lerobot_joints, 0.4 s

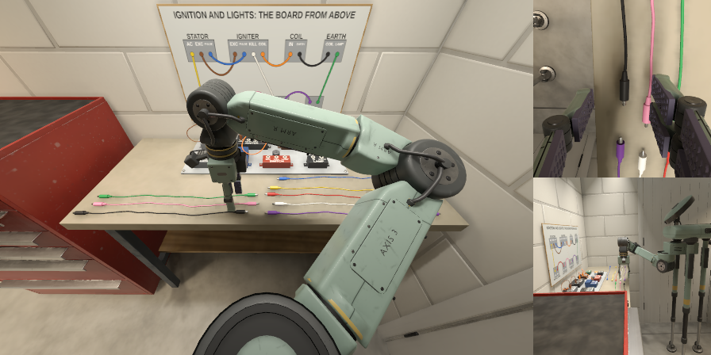R joints 52 106 -64 125 -62 101 -11, 553 93 78, 0 0 -100, 100 2 0, 50. Torso joints 487. Base. Head 0 43. Camera 239 0 442, 73 0 -68, 0 -100 0
{"j1.pos": 51.5, "j2.pos": 106.0, "j3.pos": -63.6, "j4.pos": 125.5, "j5.pos": -61.5, "j6.pos": 100.8, "j7.pos": -10.6, "grip.pos": 41, "t1.pos": 487.0, "forward.pos": 0.0, "left.pos": 0.0, "turn_left.pos": 0.0, "pan.pos": 0.1, "tilt.pos": 43.0}

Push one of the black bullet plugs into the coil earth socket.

{"j1.pos": 51.6, "j2.pos": 104.7, "j3.pos": -66.0, "j4.pos": 126.8, "j5.pos": -63.7, "j6.pos": 99.4, "j7.pos": -9.9, "grip.pos": 21, "t1.pos": 486.5, "forward.pos": 0.1, "left.pos": 0.0, "turn_left.pos": 0.0, "pan.pos": 0.1, "tilt.pos": 43.0}
